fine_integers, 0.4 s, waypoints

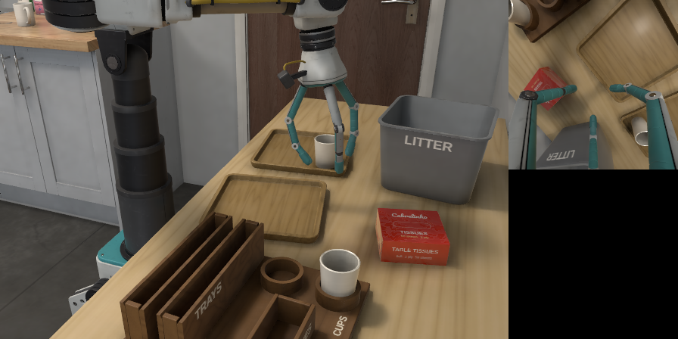R 609 -272 113, 17 -1 -99, -49 87 -9, 75, tips 0 -44 199, 38 22 199, -38 22 200. Base. Camera 778 -1090 497, -33 84 -44, 93 36 -1
60878,-27170,11271,-7590,28826,-712,7530,0,-4378,19918,3816,2194,19934,-3841,2216,19959,0,0,0

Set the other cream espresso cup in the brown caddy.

56315,-10928,10196,-4792,29275,77,7559,0,-4400,19920,3794,2237,19940,-3877,2226,19962,-5,-8,1
